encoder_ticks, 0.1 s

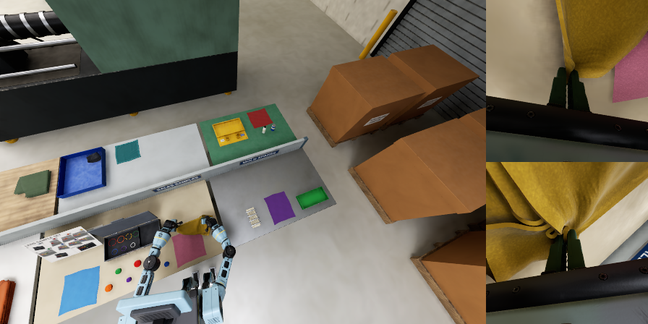R joints 64 30 -66 61 -95 42 -163, 624 -173 34, 40 52 -76, -7 84 54, 4. L joints 82 -6 -92 18 -95 72 -75, 602 90 30, -1 -1 -100, -99 17 0, 5. Torso joints 502. Base. Camera 343 -441 1829, 42 -14 -90, -21 -98 6
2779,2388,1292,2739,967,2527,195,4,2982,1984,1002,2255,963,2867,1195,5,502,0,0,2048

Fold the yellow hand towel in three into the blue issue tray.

2776,2389,1296,2739,973,2524,189,15,2983,1982,1002,2252,963,2868,1194,6,502,0,0,2048
